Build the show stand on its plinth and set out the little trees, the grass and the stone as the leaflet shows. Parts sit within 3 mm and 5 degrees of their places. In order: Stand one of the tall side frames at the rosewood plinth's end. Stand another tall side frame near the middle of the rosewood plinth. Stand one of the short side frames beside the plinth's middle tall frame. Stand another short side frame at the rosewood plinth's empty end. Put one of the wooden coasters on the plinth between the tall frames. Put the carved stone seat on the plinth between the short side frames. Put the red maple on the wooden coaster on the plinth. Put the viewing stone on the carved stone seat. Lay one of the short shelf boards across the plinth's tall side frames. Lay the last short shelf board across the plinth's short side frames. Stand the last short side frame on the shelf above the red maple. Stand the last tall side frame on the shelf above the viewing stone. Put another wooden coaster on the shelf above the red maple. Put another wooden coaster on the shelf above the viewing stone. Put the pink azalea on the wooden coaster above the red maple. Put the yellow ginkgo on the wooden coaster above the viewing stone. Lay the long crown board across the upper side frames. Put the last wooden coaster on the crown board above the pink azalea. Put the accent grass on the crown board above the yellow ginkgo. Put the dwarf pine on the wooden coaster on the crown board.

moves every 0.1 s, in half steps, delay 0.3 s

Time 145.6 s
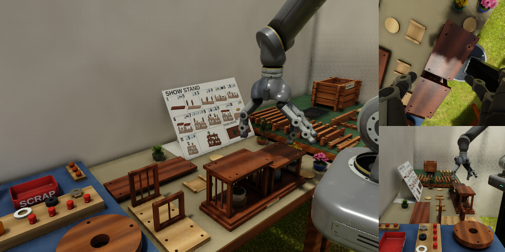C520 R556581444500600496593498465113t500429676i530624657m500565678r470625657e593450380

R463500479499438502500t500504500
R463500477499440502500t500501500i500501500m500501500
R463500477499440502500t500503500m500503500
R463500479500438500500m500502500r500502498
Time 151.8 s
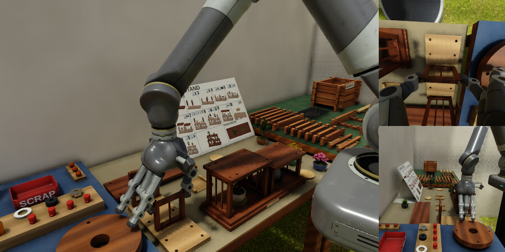C520 R483608402500600500420500439086t500442676i530614666m500551678r470618663e551467401

R500488500t500517499m500473496r500492505
R500478500t500515499i500494503m500475496r500492505
R504462501500504500500i500496503m500476497r500493504
R508444503500510500500t500514499i500496502m500477497
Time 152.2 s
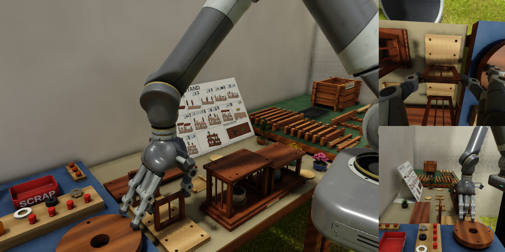C520 R483607402500600500420500440086t500442676i530609669m500551678r470608670e552466401

R519424506500520500500i500496502m500478497
R534406513498534499500i500501499r500497501
R543394517498546499500
R545392517499550497500
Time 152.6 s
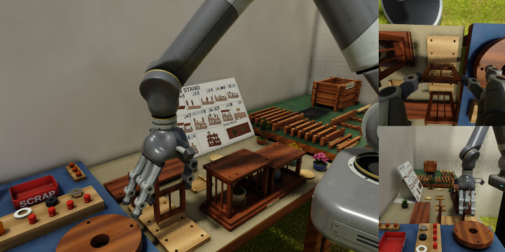C520 R485597402500600501417500444086t500442676i530605672m500551678r470600674e560461397

R545400517499552497500t500514500r500497501
R549414518499554497500
R552438522499556497500
R552466522501558498500
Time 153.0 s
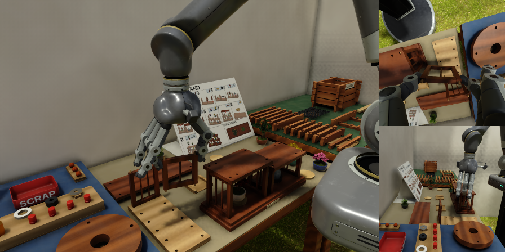C520 R494574406499600500403499475086t500442676i530602674m500551678r470597675e578452385

R554486522501560498500
R554490520499560497500
R554488520499558497500
R552488522500558500500t500516499m500477497
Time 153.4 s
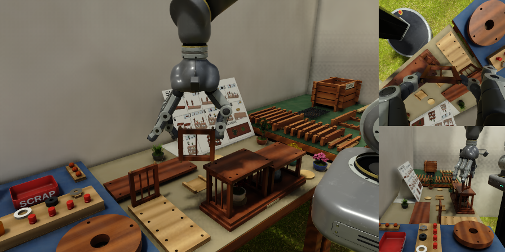C520 R505563410499600500402499518086t500442676i530602674m500551678r470595676e589450376

R550490521500556500500
R549492518499552497500
R537506515501540498500
R521528507501522498500
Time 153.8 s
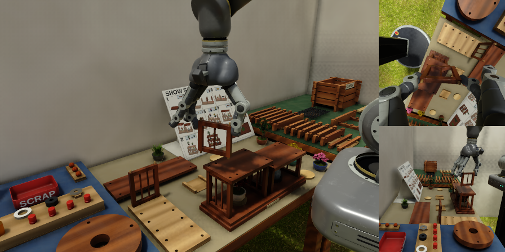C520 R517560415499600500420499560086t500442676i530602674m500551678r470595676e596449369

R508534503500510500500
R501526503
R502514501t500514499m500478497
R500508500
